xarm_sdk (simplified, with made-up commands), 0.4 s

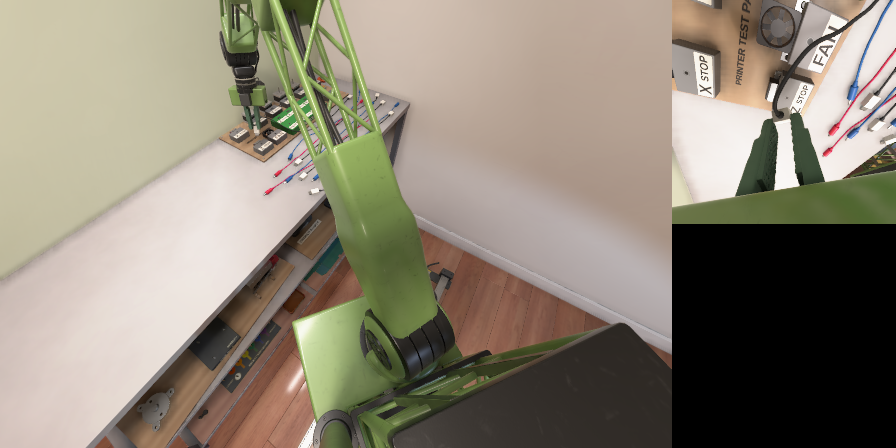R 851 179 91, -22 8 -97, -37 -93 0, 17. Base. Head -20 55. Camera 7 171 632, 53 -19 -82, -34 -94 0
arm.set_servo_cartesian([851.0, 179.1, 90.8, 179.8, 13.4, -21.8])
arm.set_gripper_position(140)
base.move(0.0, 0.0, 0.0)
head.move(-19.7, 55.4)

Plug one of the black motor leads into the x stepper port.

arm.set_servo_cartesian([894.8, 174.1, 91.2, 179.7, 1.8, -8.1])
arm.set_gripper_position(4)
base.move(0.0, 0.1, 0.0)
head.move(-19.6, 55.4)
